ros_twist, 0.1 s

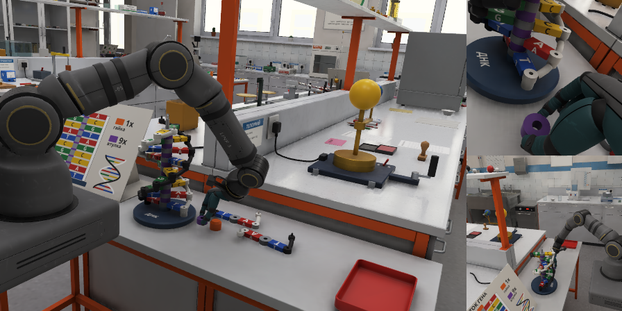R 452 -105 42, -30 30 -91, 71 71 0, 13, tips 13 21 104, 13 56 105, 6 37 53. Base. Camera -341 -646 487, 83 49 -27, 52 -85 7

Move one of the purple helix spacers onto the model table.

twist: {linear: {x: -0.006, y: -0.001, z: 0.003}, angular: {x: 0.00, y: 0.00, z: 0.00}}
gripper: {position: 0.000}
thumb: {thumb_x: 0.000, thumb_y: 0.000, thumb_z: 0.000}
index: {index_x: 0.000, index_y: 0.000, index_z: 0.000}
middle: {middle_x: 0.000, middle_y: 0.000, middle_z: 0.000}
cmd_vel: {linear: {x: 0.000, y: 0.000}, angular: {z: 0.00}}
